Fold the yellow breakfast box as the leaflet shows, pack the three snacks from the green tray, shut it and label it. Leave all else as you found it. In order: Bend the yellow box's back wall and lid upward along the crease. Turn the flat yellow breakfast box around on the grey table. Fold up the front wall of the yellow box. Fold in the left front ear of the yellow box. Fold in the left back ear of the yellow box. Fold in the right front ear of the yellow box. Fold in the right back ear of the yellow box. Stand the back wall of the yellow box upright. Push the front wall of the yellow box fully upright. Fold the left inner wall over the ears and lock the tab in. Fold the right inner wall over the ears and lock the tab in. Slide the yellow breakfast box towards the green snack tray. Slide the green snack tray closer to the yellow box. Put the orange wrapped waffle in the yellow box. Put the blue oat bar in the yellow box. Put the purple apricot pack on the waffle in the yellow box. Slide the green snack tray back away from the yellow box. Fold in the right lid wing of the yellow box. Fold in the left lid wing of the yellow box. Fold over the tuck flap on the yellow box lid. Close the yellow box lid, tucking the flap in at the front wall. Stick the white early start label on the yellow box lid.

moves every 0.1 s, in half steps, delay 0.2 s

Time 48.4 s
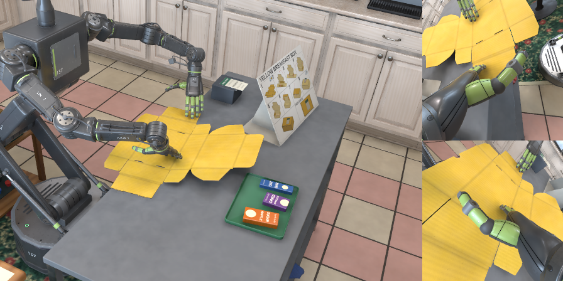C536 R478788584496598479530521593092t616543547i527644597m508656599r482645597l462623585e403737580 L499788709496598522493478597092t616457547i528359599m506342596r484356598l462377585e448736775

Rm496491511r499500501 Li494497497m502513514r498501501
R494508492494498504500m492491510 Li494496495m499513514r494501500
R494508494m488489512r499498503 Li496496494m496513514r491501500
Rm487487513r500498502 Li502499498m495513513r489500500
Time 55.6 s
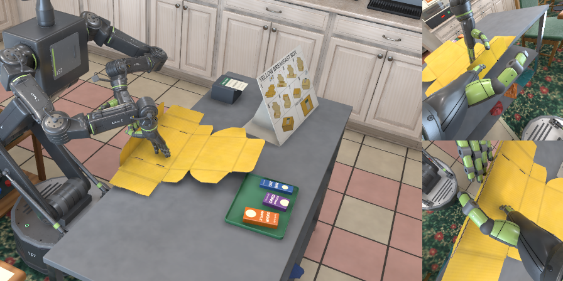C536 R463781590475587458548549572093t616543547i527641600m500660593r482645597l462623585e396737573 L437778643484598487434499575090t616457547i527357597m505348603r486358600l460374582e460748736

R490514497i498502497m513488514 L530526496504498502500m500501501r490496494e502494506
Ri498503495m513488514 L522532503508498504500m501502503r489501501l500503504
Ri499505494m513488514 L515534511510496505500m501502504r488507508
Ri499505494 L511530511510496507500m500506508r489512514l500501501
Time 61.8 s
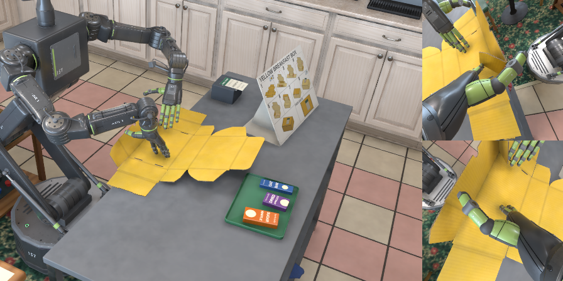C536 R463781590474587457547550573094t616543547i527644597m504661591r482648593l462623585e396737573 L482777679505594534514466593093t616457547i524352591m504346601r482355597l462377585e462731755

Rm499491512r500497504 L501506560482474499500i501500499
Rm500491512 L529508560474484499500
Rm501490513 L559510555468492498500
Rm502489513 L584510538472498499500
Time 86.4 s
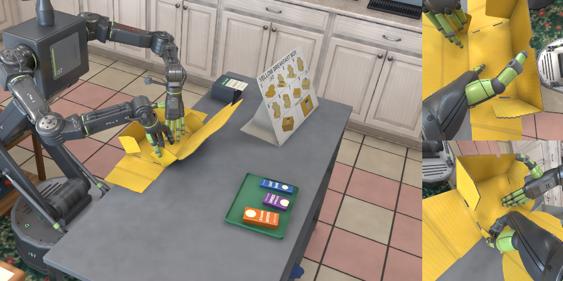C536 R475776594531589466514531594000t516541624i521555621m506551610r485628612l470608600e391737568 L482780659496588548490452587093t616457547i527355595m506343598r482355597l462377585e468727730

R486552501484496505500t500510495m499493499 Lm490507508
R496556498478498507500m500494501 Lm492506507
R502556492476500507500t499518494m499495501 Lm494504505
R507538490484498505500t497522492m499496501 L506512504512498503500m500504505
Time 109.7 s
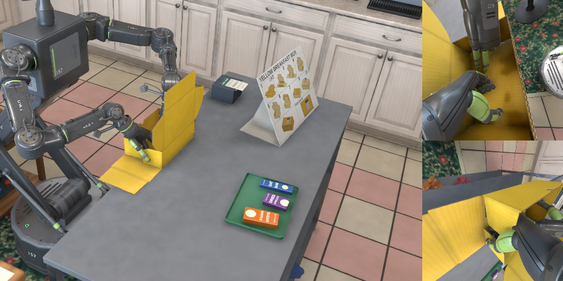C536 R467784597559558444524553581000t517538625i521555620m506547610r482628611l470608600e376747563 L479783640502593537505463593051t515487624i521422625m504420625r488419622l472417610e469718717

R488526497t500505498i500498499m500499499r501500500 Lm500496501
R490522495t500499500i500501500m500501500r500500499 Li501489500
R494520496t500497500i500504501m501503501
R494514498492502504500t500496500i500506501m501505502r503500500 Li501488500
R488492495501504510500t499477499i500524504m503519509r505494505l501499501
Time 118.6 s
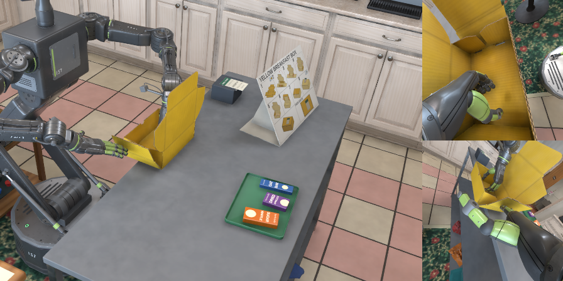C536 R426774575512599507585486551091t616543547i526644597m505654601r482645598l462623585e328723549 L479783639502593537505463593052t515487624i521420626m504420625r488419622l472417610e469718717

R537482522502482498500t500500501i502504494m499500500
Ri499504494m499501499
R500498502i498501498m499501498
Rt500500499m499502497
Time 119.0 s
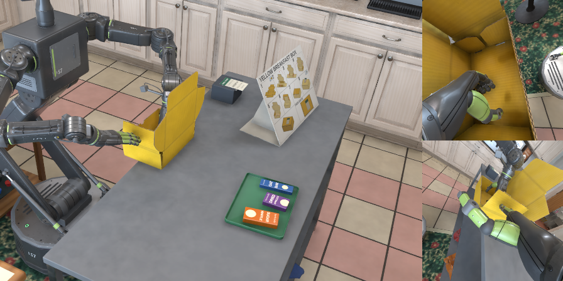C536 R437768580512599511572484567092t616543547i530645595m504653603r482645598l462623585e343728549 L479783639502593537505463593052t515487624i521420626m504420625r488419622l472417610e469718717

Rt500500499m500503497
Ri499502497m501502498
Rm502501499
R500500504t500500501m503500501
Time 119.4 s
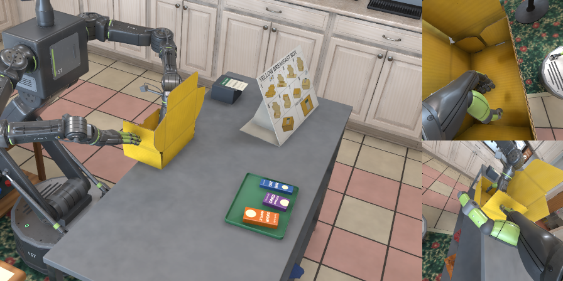C536 R437768579512599511573484567091t616543546i527644596m503655601r482645598l462623585e343728549 L479783639502593537505463593052t515487624i521420626m504420625r488419622l472417610e469718717

Rm503499502
Rm503498503
Li501486499
Rm500503495
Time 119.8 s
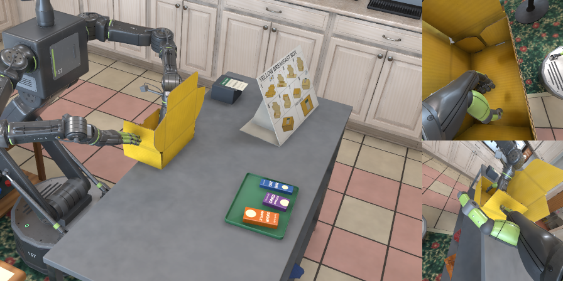C536 R437768580512599511573483567091t616543547i526644597m506654602r482645598l462623585e343728549 L479783639502593537505463593052t515487624i521420626m504420625r488419622l472417610e469718717

R508494508502500496500t492484527i496469524m498457522r505450524l508483517
R519488519506498492500t473473552i495450529m498442522l511473522
R529484526509494490500t447470563l509476518
R531482526509494490500t422481550r501483502
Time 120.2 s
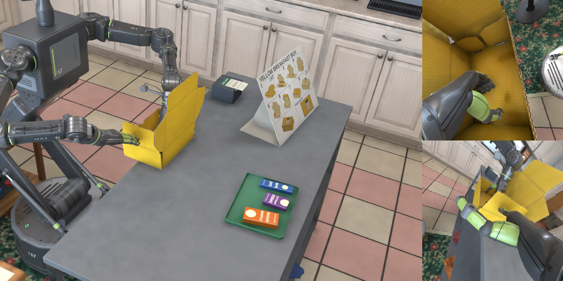C536 R439767581515598514572480567073t608528575i523616620m504616624r486606620l469609599e344729549 L479783640502593537505463593052t515487624i521419625m504420625r488419622l472417610e469718717

R533482528511494491500t424494526i499487500m500489500r500487500l501495503
R531482528511496489500t451500509i500488500m500488500r500488500l501491503 Li500487501
R531482528511496489500t478500501i500489500m500488500r500495500l501492502
R531480528511494489500t494501500i500495500m500495500r500495500l501493502
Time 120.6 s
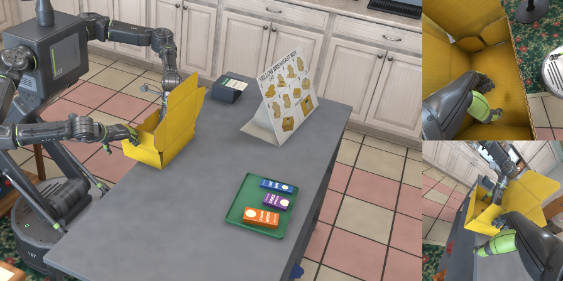C536 R445764586520596521568471568066t527509625i521590625m504590625r487587622l472594607e348731550 L479783640502593537505463593052t515487624i521419625m504420625r488419622l472417610e469718717

R534482534504492494500t499500500i499500500r500497500l501495500e536502504
R538484544496490502500t500505500i500494500m500497500e556498507 Li501487500
R539490550489486509500t501520497i500485498m500493498l500498500e573494512
R539502550483482513500t502535492i500479497m500489498
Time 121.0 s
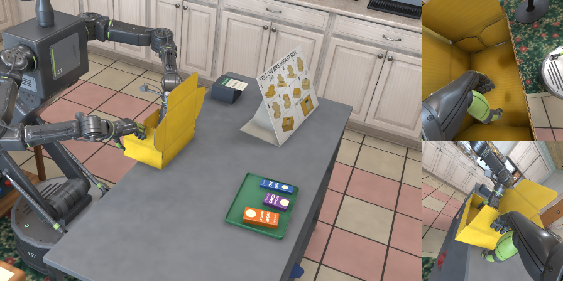C536 R453760594523594526562465570055t515511625i521581625m504581625r487581622l472583609e357733551 L479783639502593537505463593052t515487624i521420625m504420625r488419622l472417610e469718717

R536512544479480515500t500497500i500505501m500504501 Li501486500
R530524534477480515500i500512502m499510503
R523534523475480515500i500514501m499512502
R517542513473482517500i500511500m499508500
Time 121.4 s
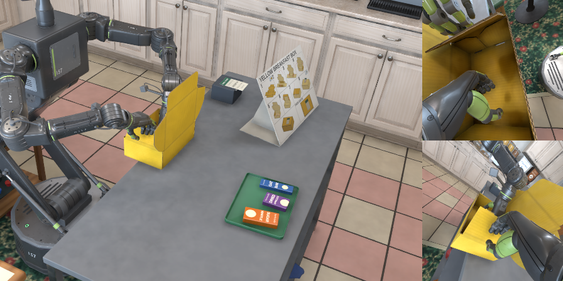C536 R459762602512598517555479581029t516528623i521569625m504575624r487580621l472583609e370732554 L479783639502593537505463593052t515487624i521420625m504420625r488419622l472417610e469718717

R510544505471488517500i500508500m500505500
R502546496471492515500i500504500 Li501486500
R497544490475496513500i500499500m500501501
R495544490482498509500i500497500m500500501
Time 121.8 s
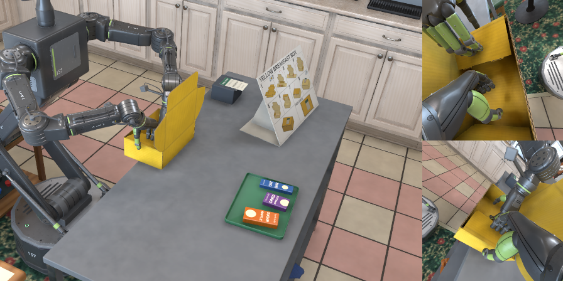C536 R462772603498600496546504589055t515514625i521584625m504584625r487581622l472583609e384730561 L479783639502593537505463593052t515487624i521420626m504420625r488419622l472417610e469718717

R494542492488500507500i500497500m500498501
R496542494492500506500i500497500m500497500
R496532496494500504500m500497500
R498514498i500497500m500497499
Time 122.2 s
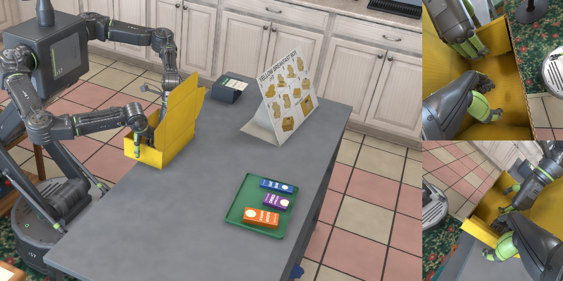C536 R461781601493599486545516588054t515513625i521582625m504583626r487581622l472583609e387731563 L479783640502593537505463593052t515487624i521420626m504420625r488419622l472417610e469718717

Ri500497500m500497499
hold
hold
R500498500502500498500t500505500i500499500m501500500r500495500l500495500
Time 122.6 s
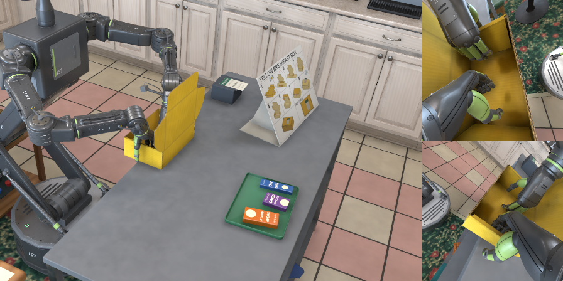C536 R461783600492599485545517588052t515513625i521580625m504581625r487581622l472583609e387732563 L479783640502593537505463593052t515487624i521420626m504420625r488419622l472417610e469718717

R498498500504500496500i500500501
R498500498506500496500i500500501r500495500l500496500e490500493
R498500498508500496500t500504500i500499500m499500500r500501500l500496500 Li501487499
R498500500508500496500t500504500i500500499m499500500r500501500l500496500
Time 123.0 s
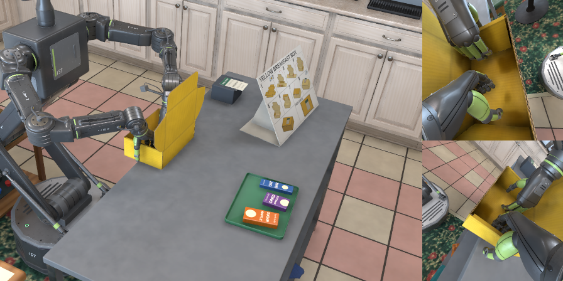C536 R461783600494599488545514588048t515518625i521581626m505581625r487578622l472578609e385732562 L479783639502593537505463593052t515487624i521420626m504420625r488419622l472417610e469718717

R498500500506502496500t500504500l500495500
R498498500506500496500t500504500l500495500
R500498500508500496500t500504500l500495500
R500498500508500496500t500504500l500495500
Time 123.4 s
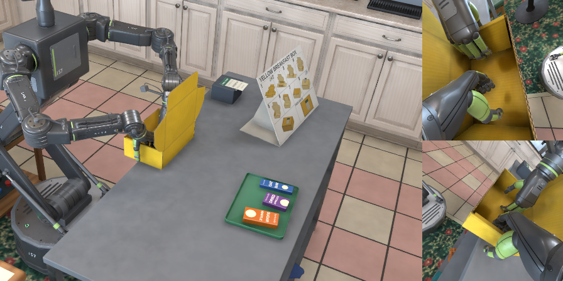C536 R460783600497600493545508589045t515522625i521582625m504581625r487579622l472573609e383733561 L479783640502593537505463593052t515487624i521419625m504420625r488419622l472417610e469718717

R498500498506500496500t500504500l501500500 Li501488501
R498500498506500496500t500504499
R498500498508502496500t499504500
R498500498508502496500t499504500
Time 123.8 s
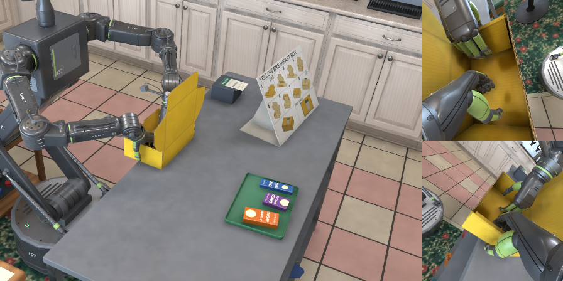C536 R461783600499600498545502589040t516527625i521581625m504581625r487579622l473573609e382735561 L479783640502593537505463593052t515487624i521419625m504420625r488419622l472417610e469718717

R498500500506500496500l500501500
R500498500506500496500t500503500 Li500488500
R500498500508500496500t500503500
Rt500503500
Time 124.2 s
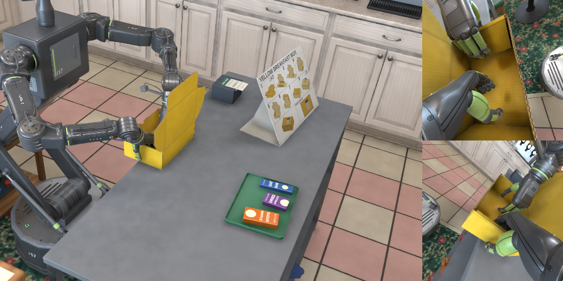C536 R461783600502600504545496589036t515531625i521581625m504581625r487579622l473574609e380736560 L479783639502593537505463593052t515487624i521420625m504420625r488419622l472417610e469718717

R498500500t500503500l500501500
Rt500503500
Rt500504500
Rt501505498i500496500m500498500l500503500
Rt502519492i500488499m500494499r500497499
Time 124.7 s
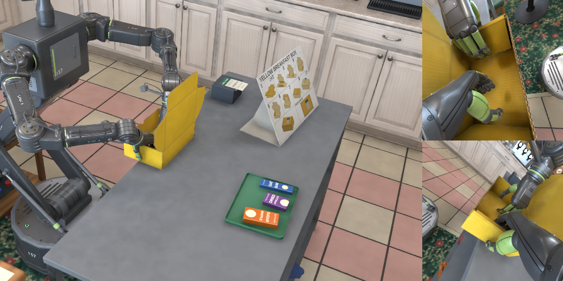C536 R460783600503600506545493589032t515534625i521581625m504581625r487579622l473575609e379737560 L479783639502593537505463593052t515487624i521420625m504420625r488419622l472417610e469718717

Rt504531484i500481497m501490498r501495499l500502500
Rt505533482i499481497m501490498r500495499l500499500 Li501487501
R502494506502500498500t504531483i499482496m500492498r500495500l500499500 Li501487501
R502494506506500496500m500492498
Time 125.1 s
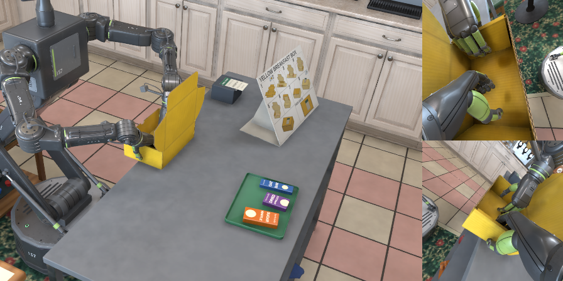C536 R460784599503600506546493589022t515540622i521576625m504577624r488576621l473577609e379737560 L479783639502593537505463593052t515487624i521421625m504420625r488419622l472417610e469718717

R502494504510500495500t504530484l500499500
R502494504512500493500r500495499 Li501486500
R502494506513500491500
R502492506514500491500t505529484i500484496m500494498r501495499l500499500
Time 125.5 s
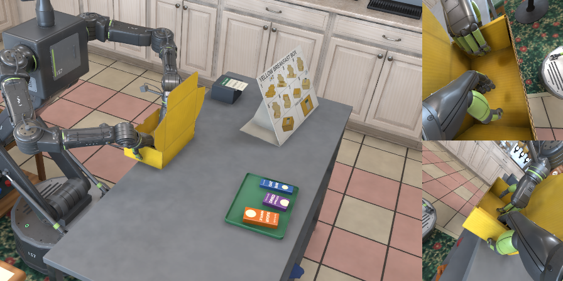C536 R460784599506599512545487588017t515542622i521573625m504574624r487574621l473576609e377739559 L479783639502593537505463593051t515487624i521421626m504420625r488419622l472417610e469718717

R504492508512500493500t504529485i500484496m500494499 Li501485499
R504490508508500494500r500496500
Rl500498500 Li502483499
Rr500497500
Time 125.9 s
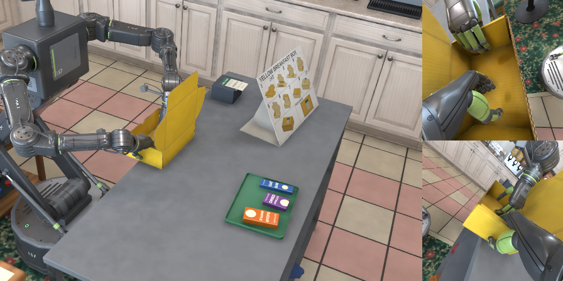C536 R460784599510598519544479587010t515545621i521569624m504570624r488570621l473576609e375742559 L479783640502593537505463593051t515487624i521422625m504420625r488419622l472417610e469718717

Rr500499500 Li502482500
Rr500501500l500498500
hold
R506490508500502500500t504526486r500499500 Li501481499
R505490510494502504500r500498500l501498500
R505490512486500507500
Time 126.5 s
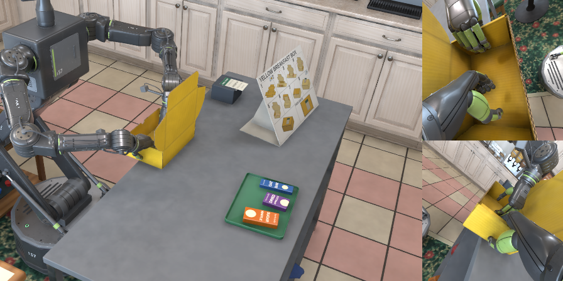C536 R460784599510598518544479587009t515545622i521569624m504570624r487571621l473575609e375741559 L479783640502593537505463593051t515487624i521422625m504420625r488419622l472417610e469718717

R507490512482500509500t504527485i499486496m500495499r500496499l500498500 Li502481499
R507492514479500511500t504527486r500495499e528470503 Li502480500
R507492514479500511500l499498500
R505494512477500511500t504529484
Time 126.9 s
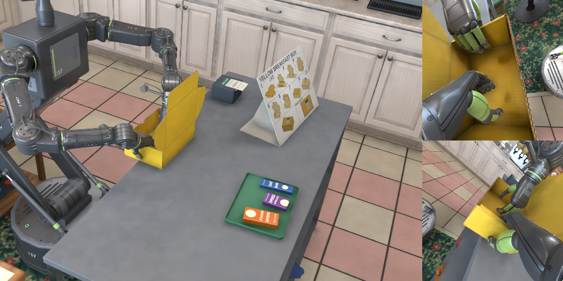C536 R460784599504600509545490589008t515545622i521568624m504569623r487569621l473573609e378738560 L479783640502593538505462593051t515487624i521421625m504420625r488419622l472417610e469718717

R507494514478500509500t504529484i500487496m500497499r500497500l500498500
R507494512482500509500l500498500 Li502479499
R505496510490500505500t504530484l500498500
R505496510496500502500m500497500l500498500
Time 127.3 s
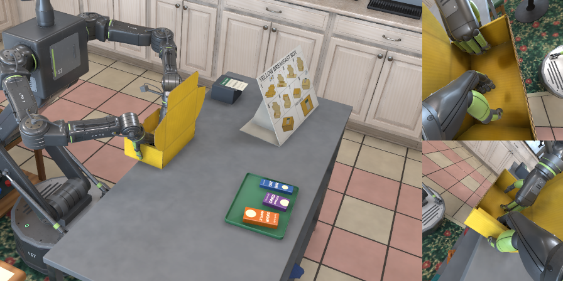C536 R460784599495599491546510588005t515546622i521565623m504566623r487566621l473571609e384732561 L479783640503593537505462593051t515487624i521421625m504420625r488419622l472417610e469718717

Rt504530483r500499500l500498500
Li501478498
hold
Rl500501500
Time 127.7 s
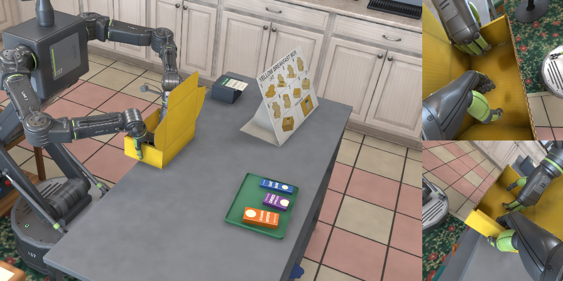C536 R460783599493599487546514588004t515546623i521565623m504566623r487566621l473568609e385732562 L479783640502593538505462593052t515487624i521421625m504420625r488419622l472417610e469718717

R503498510504500498500t503525487i499490498m500499500r501499500
R504500508516500499500t502518491i499494499m500501500r501500500 Li502478499
R504504506528500497500t501514494i500497499m500502500
R504508504532502498500t500510496i500499500m500503501 Li502477499
R504512504532502500500t500508497i500501500m500502501
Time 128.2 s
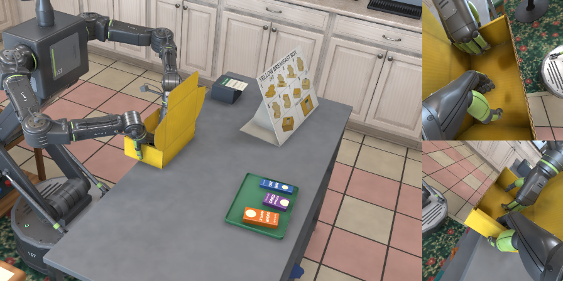C536 R460784599494600498546505589006t515545623i521565624m504567624r488566621l473569609e383734561 L479783640503593538505462593052t515487624i521421625m504420625r488419622l472417610e469718717

R506516506524500507500t500507497
R506520508515498513500t500506498i500501500m500501500
R506522508507498514500t501509497r499500500
R504524508501500514500t501509497
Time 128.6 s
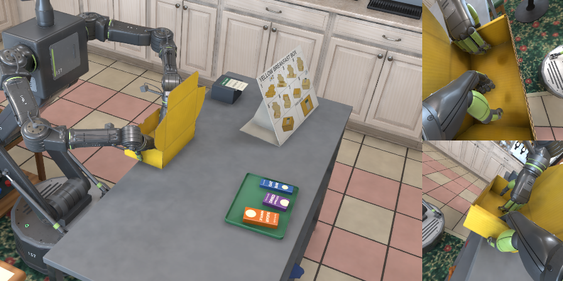C536 R460786599490598515546492588010t515543624i521566624m504569624r488566621l473569609e384738563 L479783640503593537505462593052t515487624i521420625m504420625r488419622l472417610e469718717

R502528506i500501500
R502534506501500510500t501509497m500501500r500501500
R502540506
R500544506501500512500
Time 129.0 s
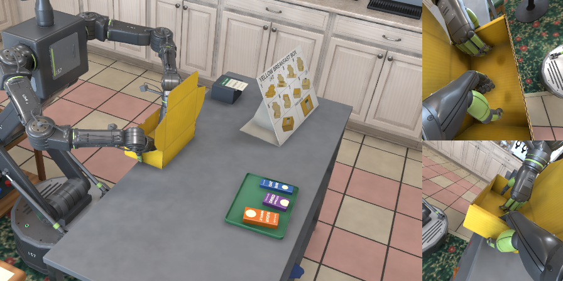C536 R461786599488598514547493588012t515542624i521567624m504569624r487566621l473569609e386738565 L479783640503593537504463593052t515487624i520419625m504420625r488419622l472417610e469718717

R500544506 Li503479498
Rt500509497
R500542506503500516500 Li504480498
Li504480499
hold
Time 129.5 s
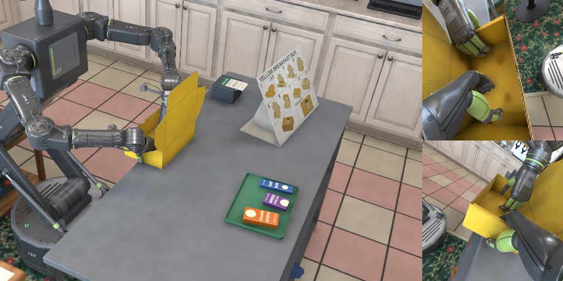C536 R461787600490599514546493588013t516541625i521567624m504569623r488565621l472569609e386739565 L479783640503593537504462593053t515487624i520419625m504420625r488419622l472417610e469718717

Rt500509497i500501500 Li505480499
R498534504t499502499i500502501r500502501l500501500
R498526504t499490500i500503501m500502502r500505501l500504500
R498520506t499483500i500503501r500506501l500505500
R498514504t499482500m500503502r500506501l501504500 L494510502i504481498
R498514504t500489500m500504502r500505500 L494474498504502502500e500478494
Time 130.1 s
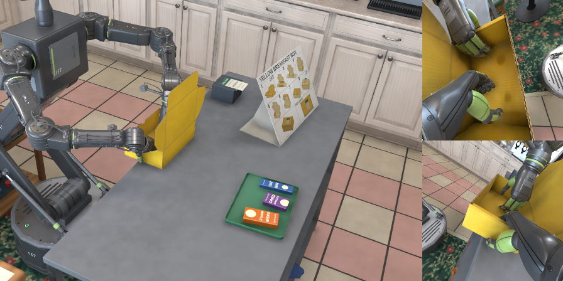C536 R461787600489598514547493588016t516538625i521569625m504569624r488566621l472570609e386739565 L479783640503593537504463593052t515487624i521419626m504420625r488419622l472417610e469718717

Rt500496500m500504502r500502500 L494432492
Rm500504502 L499402488500500500500i499502500
Rm500505502r500499500 L500400494498502500500i496515501
L507414510492510502500i496517501
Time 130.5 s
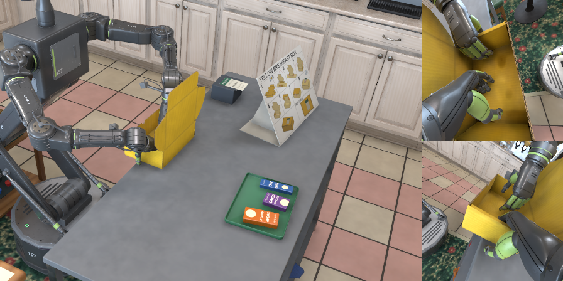C536 R461786600487598515547493588033t515522625i521571625m504569625r488573621l472574609e386738565 L479776640502592538505462592061t515487624i525401624m504420625r488419622l472417610e469714717

Rm500505502 L515436527486520505500
Rm500506502 L522464543480526507500e505500556
L525488551478528507500i500502500
L527500553478530507500
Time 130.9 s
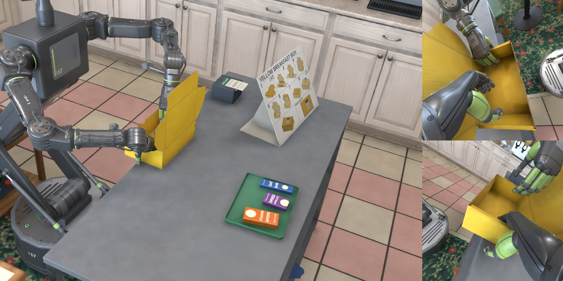C536 R461786600486598514547493588034t515522625i521571625m504570625r488572622l473574609e387738565 L481758642504595531515469594053t515487624i521419625m504420625r488419622l472417610e469708724

L527508551478530507500
Rm499506502 L526520547478528509500
Rm499507502 L522534541478524509500
L515550525484516509500
